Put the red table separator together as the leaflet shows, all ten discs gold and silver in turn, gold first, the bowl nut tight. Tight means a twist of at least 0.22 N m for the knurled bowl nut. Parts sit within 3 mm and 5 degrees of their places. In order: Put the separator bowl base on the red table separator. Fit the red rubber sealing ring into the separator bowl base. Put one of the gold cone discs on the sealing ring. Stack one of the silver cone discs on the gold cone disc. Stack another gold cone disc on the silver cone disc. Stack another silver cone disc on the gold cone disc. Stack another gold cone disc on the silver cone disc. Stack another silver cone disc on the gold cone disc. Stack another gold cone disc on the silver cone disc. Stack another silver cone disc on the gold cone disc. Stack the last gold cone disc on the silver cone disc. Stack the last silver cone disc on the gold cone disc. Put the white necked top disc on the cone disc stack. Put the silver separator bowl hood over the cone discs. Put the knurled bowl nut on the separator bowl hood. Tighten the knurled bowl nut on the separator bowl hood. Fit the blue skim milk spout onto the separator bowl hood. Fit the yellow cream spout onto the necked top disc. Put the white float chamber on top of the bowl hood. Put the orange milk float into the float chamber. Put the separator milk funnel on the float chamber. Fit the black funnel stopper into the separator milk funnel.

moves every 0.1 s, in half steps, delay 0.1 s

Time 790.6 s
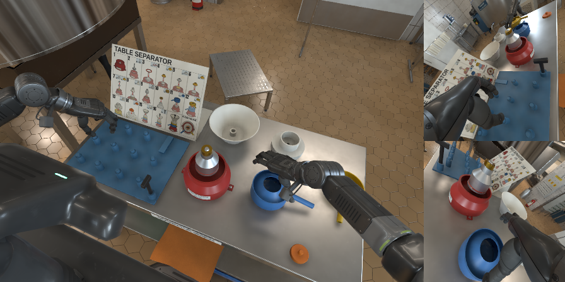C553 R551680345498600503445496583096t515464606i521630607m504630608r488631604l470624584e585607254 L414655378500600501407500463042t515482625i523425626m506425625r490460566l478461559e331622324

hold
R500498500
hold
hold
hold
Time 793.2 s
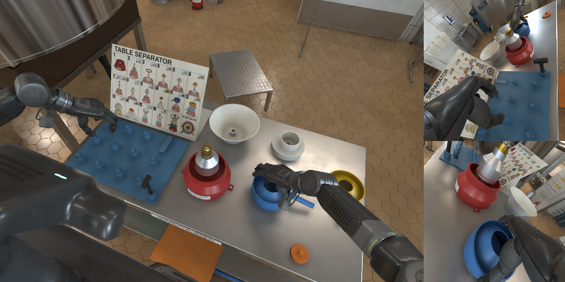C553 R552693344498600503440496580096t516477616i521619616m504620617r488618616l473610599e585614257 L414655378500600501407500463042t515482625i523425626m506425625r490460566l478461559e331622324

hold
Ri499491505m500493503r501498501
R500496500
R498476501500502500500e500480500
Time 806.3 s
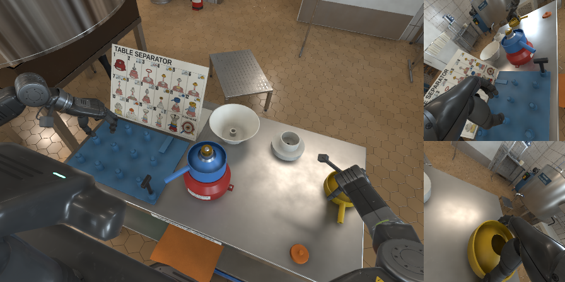C553 R618700350503600502580496560096t515475615i521619615m504620617r487617616l471613596e582616265 L414655378500600501407500463042t515482625i523425626m506425625r490460566l478461559e331621323

Ri500493504
Rm500493503r501500500l500497502
Rt499504502i500493504m500494503
hold
Rr500499501
hold
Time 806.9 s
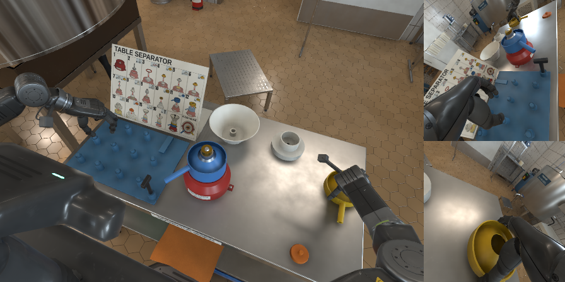C553 R618699350503600502580496560096t515478617i521619616m504619618r488617615l472609599e582616265 L413655378500600501407500463042t515482625i523425626m506425625r490460566l478461559e331621323

hold
R494478501r500497501
R483458501498498501500
R453444502500490500500e507464482
R421448503500484500500
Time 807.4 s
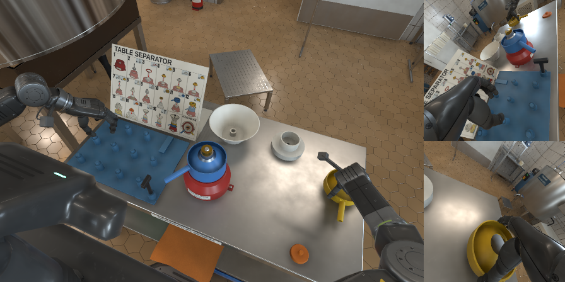C553 R617695350503600502579496561096t516478617i522619616m504619619r487616616l472609599e583614264 L414655378500600501407500463042t515482625i523425626m506425625r490460566l478461559e331621323

R403448507501480502500t497500500
R401448507499480503500
R403450507498480501500e501474491
R401450507500480500500e498472496
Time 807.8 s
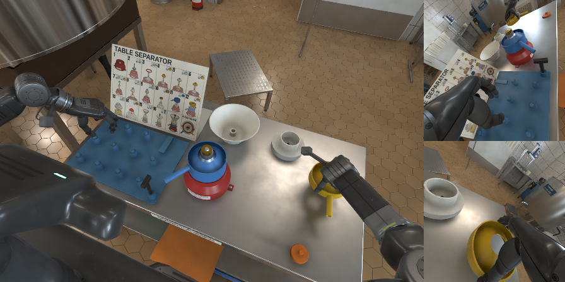C553 R598685352502600502571496571096t515477617i522619617m504618619r487616616l472609599e584608259 L413655378500600501407500463042t515482625i523425626m506425625r490460566l478461559e331621324

R401452507500480500500e496474506
R402452509500480500500e495474509
R403454507498480501500
R401448507499478503500
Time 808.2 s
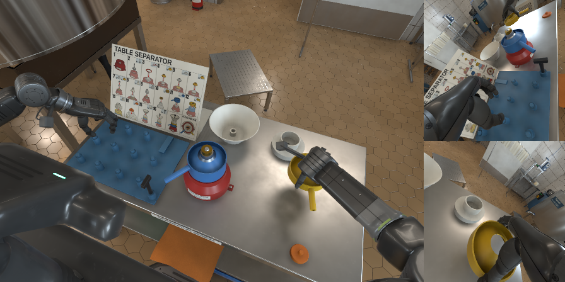C553 R580676353503600503561496579096t515477617i522619617m504618619r487616616l472609599e583602260 L414655378500600501407500463042t515482625i523425626m506425625r490460566l478461559e331621323

R403452507499480503500
R403450507500480500500e488472527
R403452507500480500500e483468531 Le503508503
R405452506500480500500m500494502r500497501e481466532
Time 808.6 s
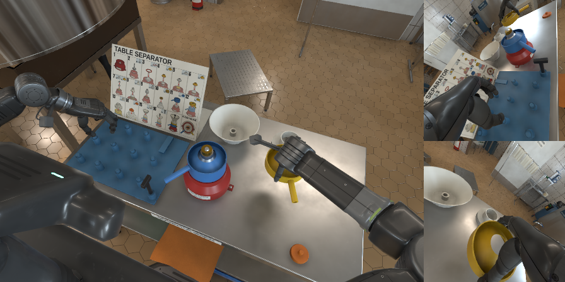C553 R556665355502600503547497588096t515477617i522619617m504618619r487616616l472609599e581597264 L414655378500600501407500463042t515482625i523425626m506425625r490460566l478461559e331621323

R405454506498480501500
R403448507501480502500
R405452506501480502500
R405454506500480500500e468468542
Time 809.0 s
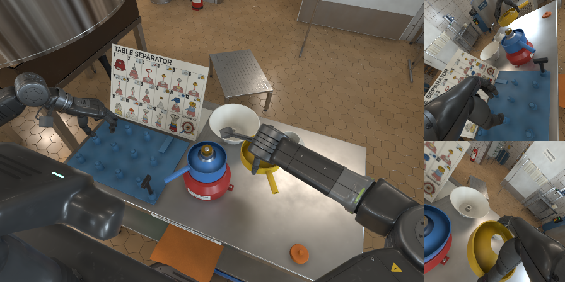C553 R538656357502600503535497594096t515477617i522619617m504618619r487616616l472609599e576591272 L413655378500600501407500463042t515482625i523425626m506425625r490460566l478461559e331622324

R401458507500480500500e461466547
R401466507500480500500e459472548
R398480506500478500500e457480551
R400492505500478500500e455486552
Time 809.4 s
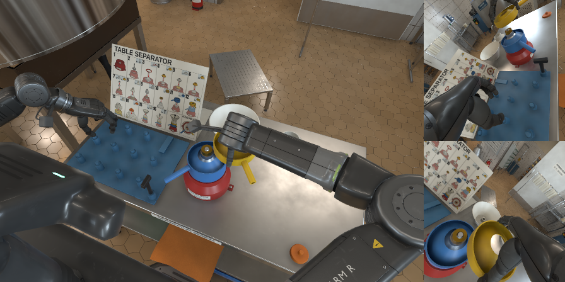C553 R515647359501600503519497598096t515477617i522618617m504618619r487616616l472609599e569585282 L413655378500600501407500463042t515482625i523425626m506425625r490460566l478461559e331622324

R419504504501482502500e460496545
R442510503501488502500
R474506500
R493502499t499501500i500493503r501496502
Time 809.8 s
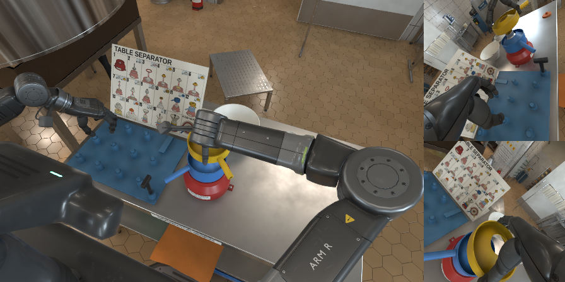C553 R498647361501600503507497600096t515477617i522618617m504618619r487616616l472609599e561583291 L413655378500600501407500463042t515482625i523425626m506425625r490460566l478461559e331622324

R501498497
hold
hold
hold
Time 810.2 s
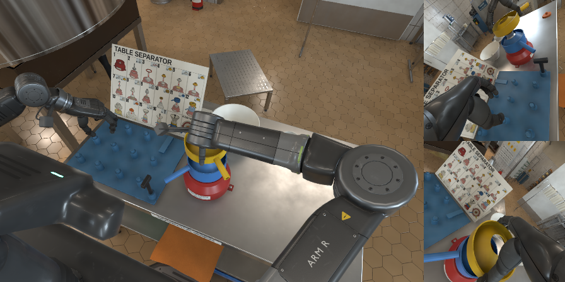C553 R496648361500600504506496600096t516477617i522618617m504618619r488615617l472609599e560583292 L413655378500600501407500463042t515482625i523425626m506425625r490460566l478461559e331622324

R503496497
hold
R503498497
hold
Rt496501500i500493503r501496502
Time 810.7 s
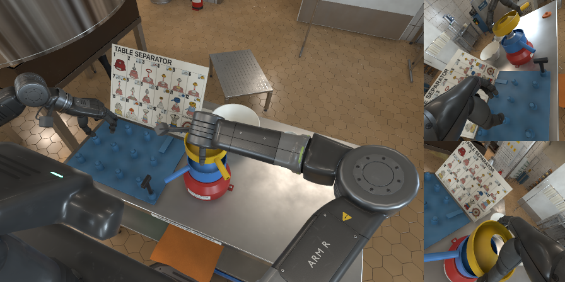C553 R496648361500600504506496600096t516477617i522618617m504618619r488615617l472609599e560583292 L413655378500600501407500463042t515482625i523425626m506425625r490460566l478461559e331622324

hold
R502498499
R504502498504498500500r500494502
R504514498506496499500
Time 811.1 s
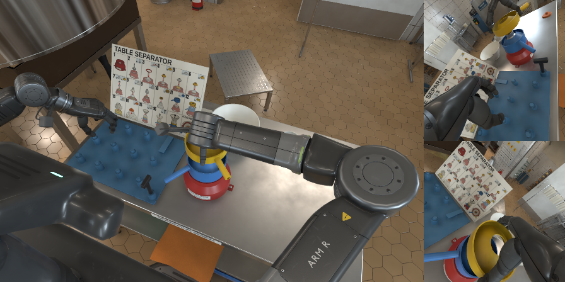C553 R496648361500600504506496600096t515477616i522618617m504618619r488616617l472609599e560583292 L413655378500600501407500463042t515482625i523425626m506425625r490460566l478461559e331622324

R503532497
R501548497
R501560497
R501554497e499530513
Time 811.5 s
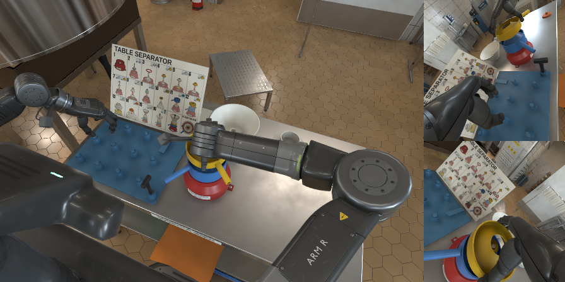C553 R496654361501600506504494600096t515477616i522618617m504618619r487615617l472609599e561588293 L413655378500600501407500463042t515482625i523425626m506425625r490460566l478461559e331622324

R501538497e495518509
R499518498
R501506497
hold
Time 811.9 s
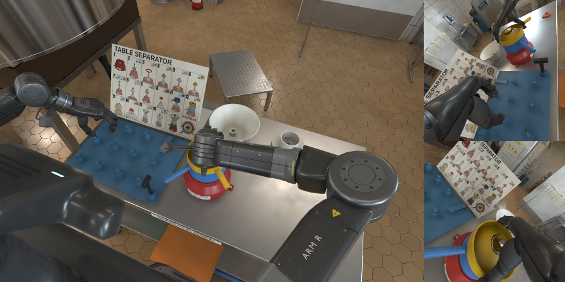C553 R496663361501600506504494600096t515476616i522618617m504618619r487615617l472609599e561592295 L413655378500600501407500463042t515482625i523425626m506425625r490460566l478461559e331622324

hold
Rt497501500i500495502m500495501r501496501
Rt499500500i500498501m500498500r500499501
Rt500499500i500501500m500501500r500501500
Rt499499499i500501499m500501499r500501499l500502499
Rt499498499i500501499m500502499r500501499l500503498
Rt498497498i500502498m500502498r500502498l500503498
Rt499494496i500505496m500506495r500503497l500504496
Rt499490490i499509491m500510490r500513489l498513487
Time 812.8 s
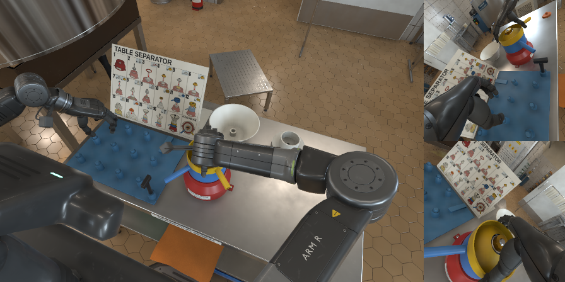C553 R496663361501600506504494600096t515473615i522621615m504621617r487618615l471612597e561593295 L413655378500600501407500463042t515482625i523425626m506425625r490460566l478461559e331622324

Rt501491490i499507493m500508492r500511491
Rr500508493l498509490
R501496497t502498496
R501484497
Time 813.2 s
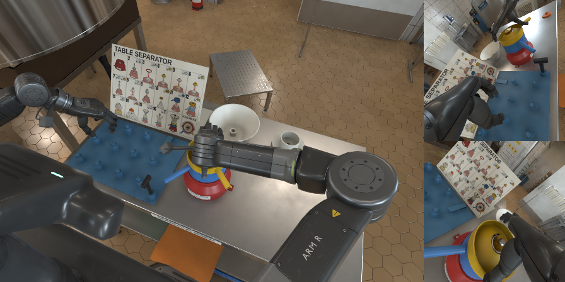C553 R496663361501600506504494600096t514463605i521629607m504630608r487630605l470624585e561593295 L413655378500600501407500463042t515482625i523425626m506425625r490460566l478461559e331622324

R502468499
R502454499t502499499
R501446497t501499500
R499452498
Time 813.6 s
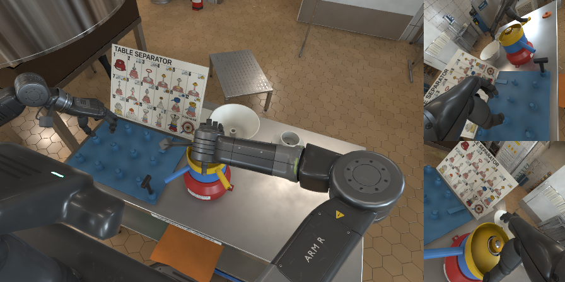C553 R497658361501600506504494600096t514464606i521630607m504631608r487631604l469625584e561590294 L413655378500600501407500463042t515482625i523425626m506425625r490460566l478461559e331622324

R501466497e495476493
R501484497
hold
hold
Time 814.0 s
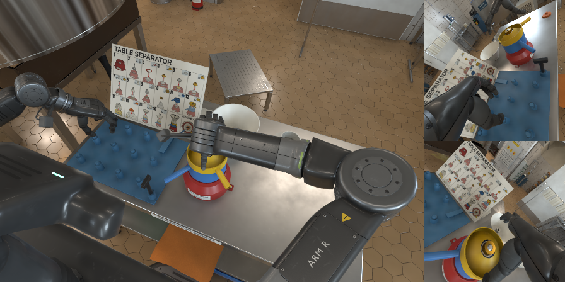C553 R496651361501600506504494600096t515463606i521630607m504631608r487631604l469625584e561585292 L413655378500600501407500463042t515482625i523425626m506425625r490460566l478461559e331622324

hold
R524504510500504500500t500505506i500495505m500494505r501494505l502495506
R550508520498506501500t500511510i500489510m500489510r501489510l502490511
R577514533498510501500t500511509i500489510m500488510r500488510l502489511
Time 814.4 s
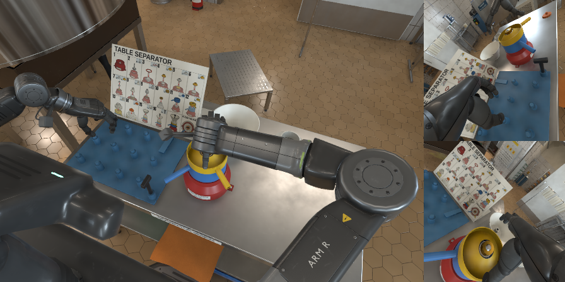C553 R499652362501600506506494600096t515466609i521627610m504627611r488628607l470622588e562586292 L413655378500600501407500463042t515482625i523425626m506425625r490460566l478461559e331622324

R595520540498512501500t500510506i500487509m500487509r500488509l501489510
R600526542498512501500i500486509m500486508r500487508l500489508e521518482
R601530544498512501500t500504502i500485507m500487506r500487506l500490507
R599532543500512500500t500504502i500493503m500494503r500494503l500494504
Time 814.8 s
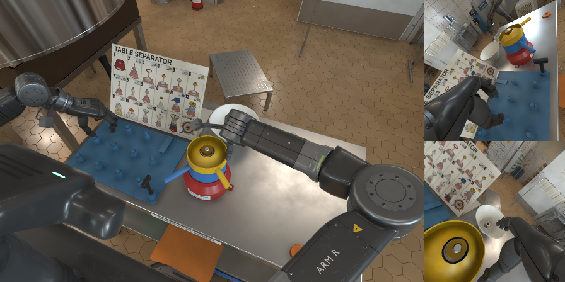C553 R519657371500600504514496599096t515478618i521610622m504610624r488611620l472606601e567590287 L414655378500600501407500463042t515482625i523425626m506425625r490460566l478461559e331622324

R598538541500514500500t500505503i500496502m500495501r500495501
R598540541500514500500t500508504i500498501r500496500
R596540542498512501500t500506503i500498501m500497500
R596538542498512501500t500504502e495524513
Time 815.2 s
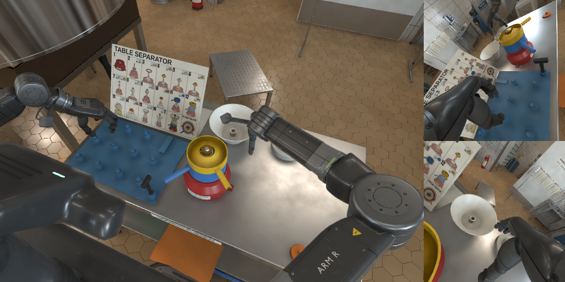C553 R540665380500600502523498597096t515486622i521603625m504603625r488603621l472602603e570597286 L413655378500600501407500463042t515482625i523425626m506425625r490460566l478461559e331622324

R595538540500512500500t500504502
R595538540500512500500
R595540540498512501500t501501500m500499500
R593538541500512500500t500506502i500496501m500498500
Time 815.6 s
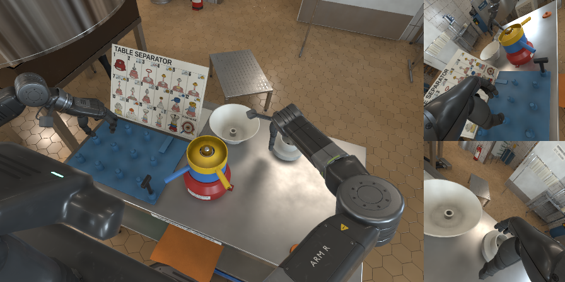C553 R560674389500600500531500595096t515490624i521603625m504602625r488603621l472602603e568604290 L413655378500600501407500463042t515482625i523425626m506425625r490460566l478461559e331622323

R589536540499512498500t500502501i500499500m500501500
R570528531499510498500i500501500m500501500
R546518522
R522508510502502499500
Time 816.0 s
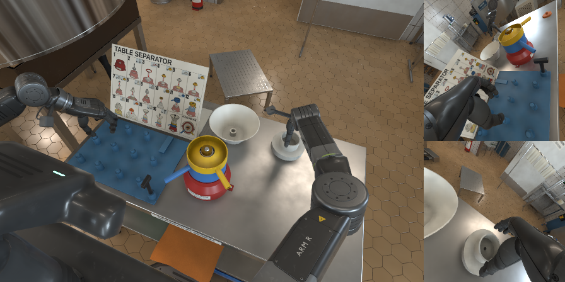C553 R577681397500600499538501592095t515492624i521602625m504602625r488603621l472602603e562614297 L414655378500600501407500463042t515482625i523425626m506425625r490460566l478461559e331622323

R507500501t500499500
hold
hold
R496516495
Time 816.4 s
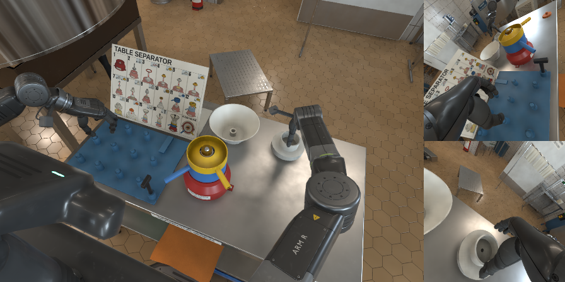C553 R579682398500600499539501592096t515491624i521602625m504602625r488603621l472602603e560616299 L413655378500600501407500463042t515482625i523425626m506425625r490460566l478461559e331622323

R492532492502502499500
R495540493
R500532496
R499520498
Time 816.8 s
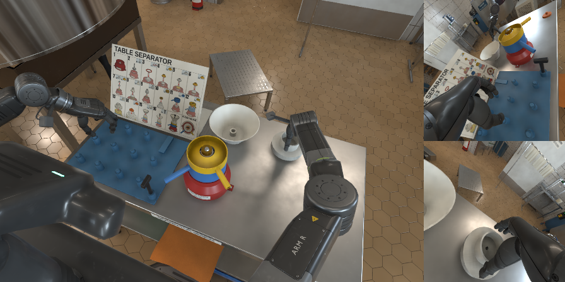C553 R578688397500600500540500592096t515491624i521602625m504602625r488603621l472602603e560619299 L413655378500600501407500463042t515482625i523425626m506425625r490460566l478461559e331622323

hold
hold
hold
Rt500506500i500495500m500494500r500494500l500496502
Rt500511500i500489500m500489500r500488500l501491504
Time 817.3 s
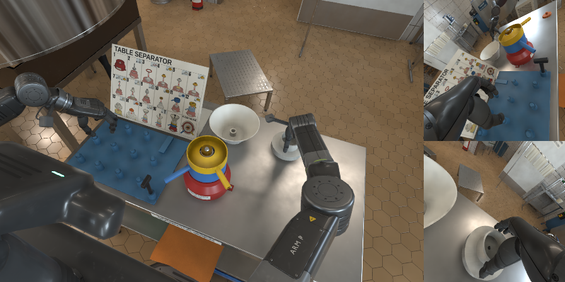C553 R577690397500600500540500592096t515491624i521602625m504602625r488603621l472602603e559621299 L413655378500600501407500463042t515482625i523425626m506425625r490460566l478461559e331622323

Rt500511500i500489500m500488500r500487500
Ri500490500m500488500r500489500l500494503
Rt500506499i500496500m500495500r500494500l500492502
Rt500498500i500496500m500501500
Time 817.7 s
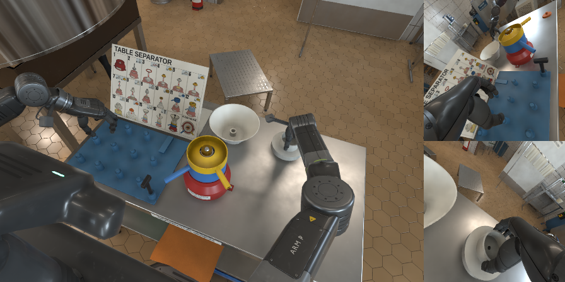C553 R578690397500600500540500592072t515502625i521589626m504590625r488588621l472593608e559621299 L413655378500600501407500463042t515482625i523425626m506425625r490460566l478461559e331622323

Rt500502500i500501500m500499500r500497500l500495501
Rt500507501i500498500m500497500
Rt500513500i500496500m500496500
Rt500513500i500495500
Ri500495500m500496499r500498500
hold
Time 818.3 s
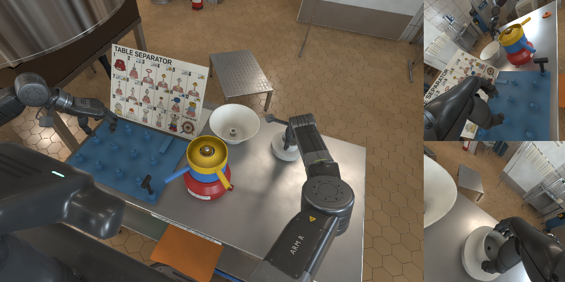C553 R578690397500600500540500592069t516504624i521587626m504589625r488584621l472585610e559621299 L413655378500600501407500463042t515482625i523425626m506425625r490460566l478461559e331622323

hold
R496472495e508476494
R488444492501498502500e519456488
R469420483501496502500
R446412471500492500500
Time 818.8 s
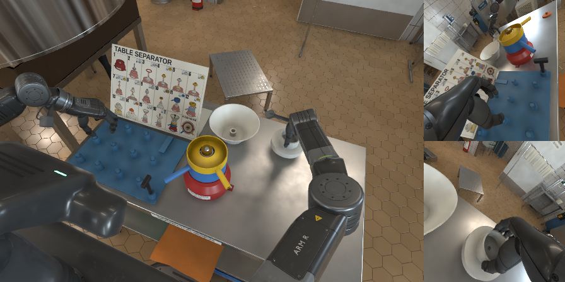C553 R576683396500600500539500592069t516504624i521587626m504589625r488584621l472585610e561616298 L413655378500600500407500463042t515482625i523425626m506425625r490460566l478461559e331622323

R434408467500492500500
R431412464500492500500
R424418465498490501500e512442473
R421426462498490501500e506442478
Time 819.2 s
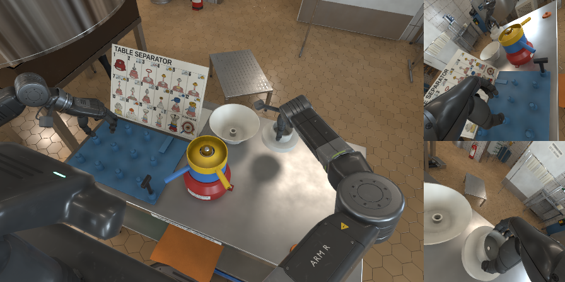C553 R561665390500600501533499594069t516504624i521587626m504589625r488584621l472585610e567603290 L413655378500600500407500463042t515482625i523425626m506425625r490460566l478461559e331622323

R416432460498490501500
R415434458500488500500
R413434459500488500500
R411434460498488501500t498511500
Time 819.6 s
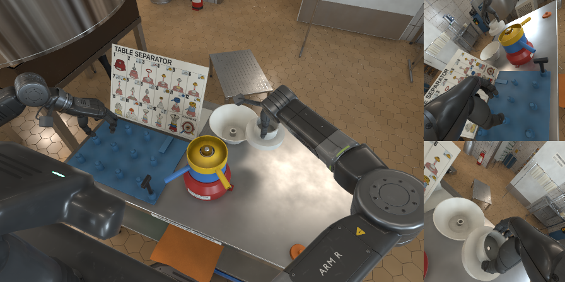C553 R543651382500600501526499597069t516504624i521587626m504589625r488584621l472585610e569592286 L413655378500600500407500463042t515482625i523425626m506425625r490460566l478461559e331622323

R406440457498488501500e489460494
R403450456498488501500e482456499
R402462453500488500500
R402470453500488500500
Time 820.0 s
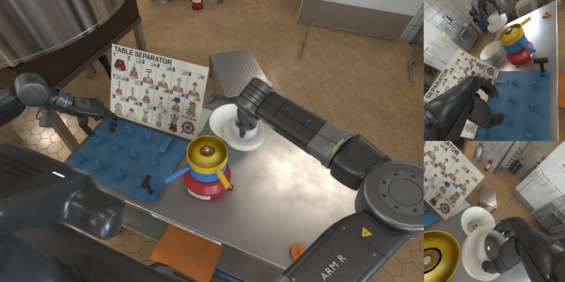C553 R523640373501600500518500598069t514504624i521587626m504589625r488584621l472585610e566583285 L413655378500600500407500463042t515482625i523425626m506425625r490460566l478461559e331622324

R397482452499486503500
R400492453499486503500
R418502461500490500500e473480518
R444506471500492500500
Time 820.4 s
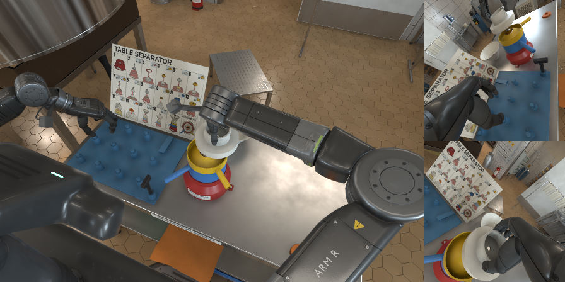C553 R502637364500600500508500600069t514504624i521587626m504589625r488584621l472585610e561578287 L413655378500600500407500463042t515482625i523425626m506425625r490460566l478461559e331622324

R471506482t501511500m500495500
R492502492
R501498497
hold
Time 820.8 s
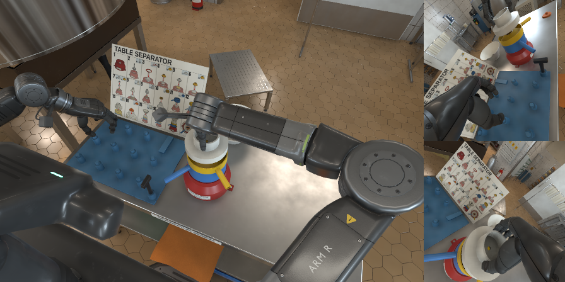C553 R496639361500600500506500600069t515504624i521587626m504589625r488584621l472585610e559577289 L413655378500600501407500463042t515482625i523425626m506425625r490460566l478461559e331622324

hold
R500502500499500498500
R501510502
R503524501501500497500
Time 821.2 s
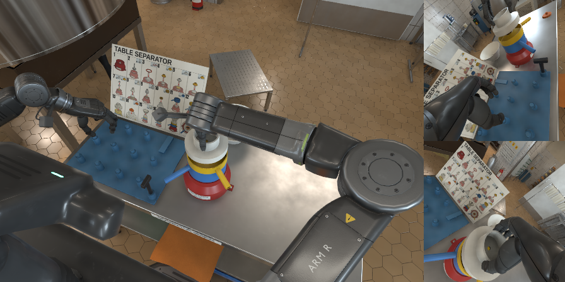C553 R496639361501600500506500600069t515504624i521587626m504589625r488584621l472585610e558577290 L413655378500600501407500463042t515482625i523425626m506425625r490460566l478461559e331622324

R502534499
R501532497
R501522497
R501510497
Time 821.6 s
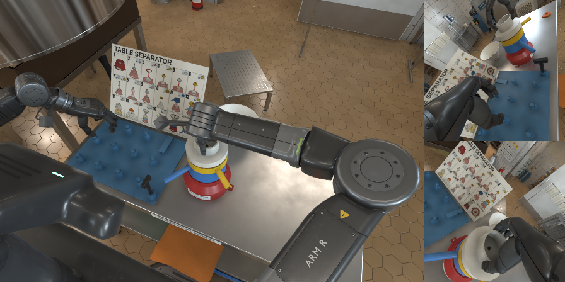C553 R496646362502600500506500600069t515504624i521587626m504589625r488584621l472585610e558580292 L413655378500600501407500463042t515482625i523425626m506425625r490460566l478461559e331622324

hold
R501498497
hold
Rt499509500i500496500m500497500
Rt500503500i500499500m500499500r500499500
Rt500499500i500501500m500501500r500501500l500501500
Rt500499500i500501500m500501500r500502500l500502500
Rt500498500i500502500m500502500r500502500l500502500
Rt500498500i500503500m500503500r500503500l500502500
Rt500495500i500507500m500506500r500507500l500506498
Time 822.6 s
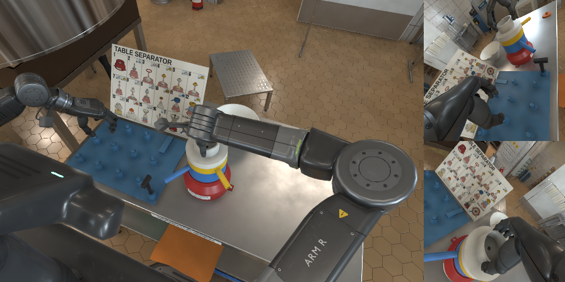C553 R496647362502600500506500600073t515501624i521589625m504590625r488586621l472588610e558581292 L413655378500600501407500463042t515482625i523425626m506425625r490460566l478461559e331622324

Rt500493500i500509500m500508500r500513500l500511496
Rt500495500l500508497
Rl500507497
R501496497r500502500
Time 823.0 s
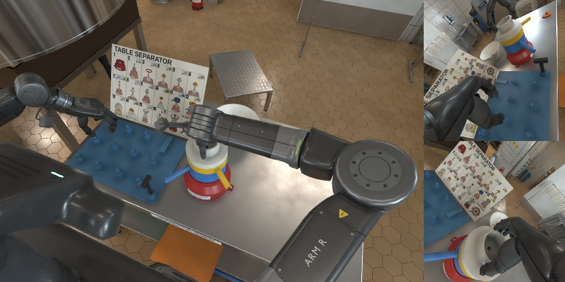C553 R496647362502600500506500600089t515494624i521599626m504599625r487598622l472596606e558581292 L413655378500600501407500463042t515482625i523425626m506425625r490460566l478461559e331622324

R501484497
R501470497
R501464497e494478492
R501468497
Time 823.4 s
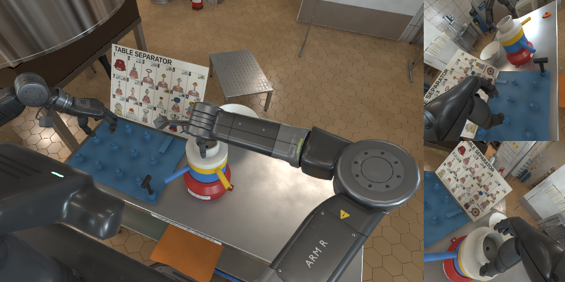C553 R496645362502600500506499600090t515494624i521599625m504599625r487600622l472599605e558579292 L413655378500600501407500463042t515482625i523425626m506425625r490460566l478461559e331622324

R501482497
hold
hold
hold
Ri499501500m500494500r500498500
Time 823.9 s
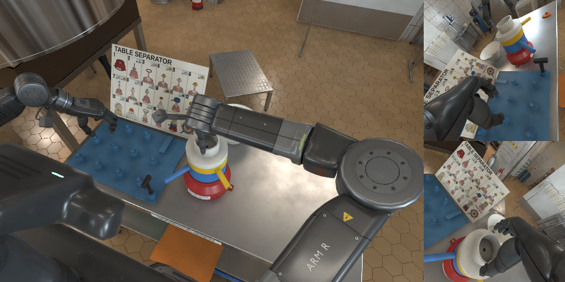C553 R496640362502600500506499600090t515494624i521599625m504599625r487600622l472600605e558577290 L413655378500600501407500463042t515482625i523425626m506425625r490460566l478461559e331622324

R501498497t500498500i497503500m500472493r500482499l501492503
Rt500495499i496505499m501451472r501453483l504465503
Rt500495499i496505498m502456457r502446459l507443482
Rt500496499m500477462r502465449l505453457
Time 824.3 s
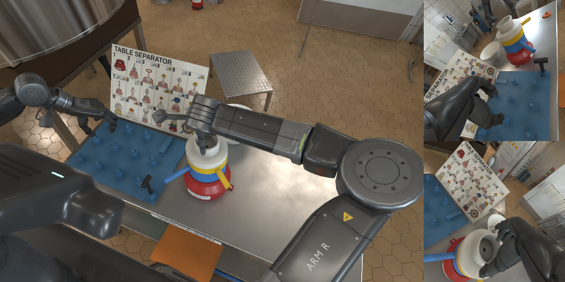C553 R496640362502600500506500600074t515491624i518603625m506557606r488562612l475573609e558577290 L413655378500600501407500463042t515482625i523425626m506425625r490460566l478461559e331622324

Rm500493482l503480455
Ri499503499m501499495l500498477
Rm501500495r500501497l500501492
Rr500500498l500501497
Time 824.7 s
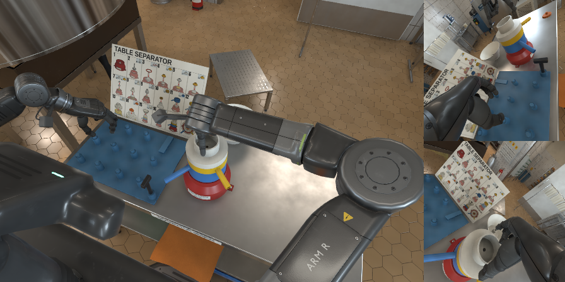C553 R496640362502600500506499600071t515488623i516604624m506544578r490540567l478539563e558577290 L413655378500600501407500463042t515482625i523425626m506425625r490460566l478461559e331622324

R503498497t500506502i499498501l500500497
R514490487t500512502i499492502
R529480472t500513501i500489501
R551484452t500511500i500487501l501500500
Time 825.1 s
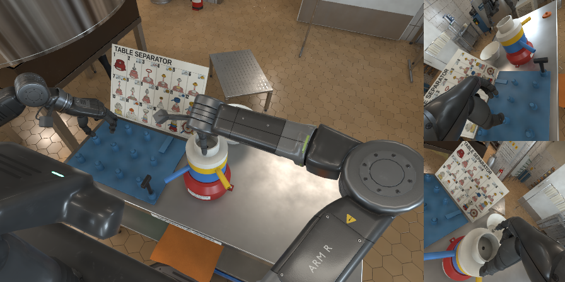C553 R498639360502600500506500600060t515497625i515599625m506544574r490540566l478539560e559577289 L413655378500600500407500463042t515482625i523425626m506425625r490460566l478461559e331622324

R570496435t500509499i500489499e558508427
R580512427t500510500i500489500e562518417
R577528430t500512500i500489500e560528416
R572544435498500501500t500512500i500487500e553540421
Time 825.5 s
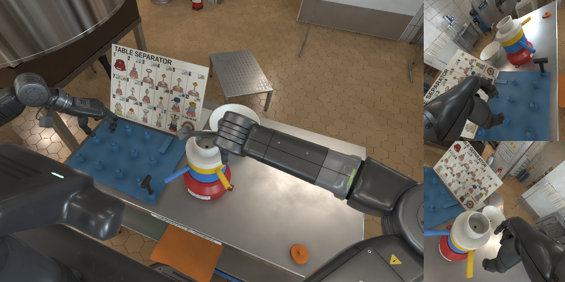C553 R513640347501600501506499600039t515510625i515584625m506544574r490540566l479539560e570578275 L413655378500600501407500463042t515482625i523425626m506425625r490460566l478461559e331622324

R567554439t500510500i500488500e548548423
R566558440t500509500i500495500e544552418
R568560436t500503500i500495500e539554407
R568560436t500503500e529552405
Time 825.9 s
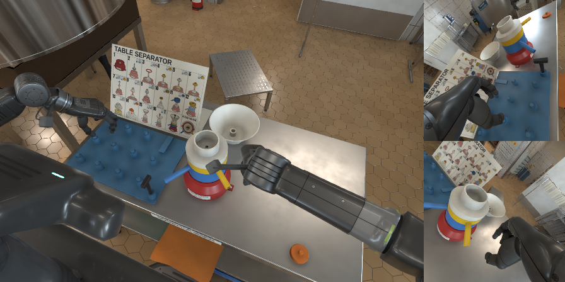C553 R527651334501600500506500600020t515522625i515572626m506544574r490540566l479539560e581588257 L413655378500600501407500463042t515482625i523425626m506425625r490460566l478461559e331622324

R567558439t500502499i500496499
R567558439t500501500i500499500
R567560439498500501500t500502500i500498500
R566558440t500506499i500494499m500500498r500501499l500500499
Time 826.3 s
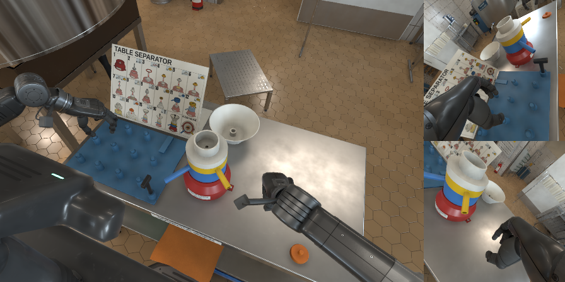C553 R541664320501600500506500600017t515524624i515569625m506544574r490540566l479539560e586600236 L413655378500600501407500463042t515482625i523425626m506425625r490460566l478461559e331622324

R567558439t500501500i499500500m500499500r500501500l500501500
R567558439i500502500m500500501r500500501l500500501
R566558441l500500501
R565558442501500502500
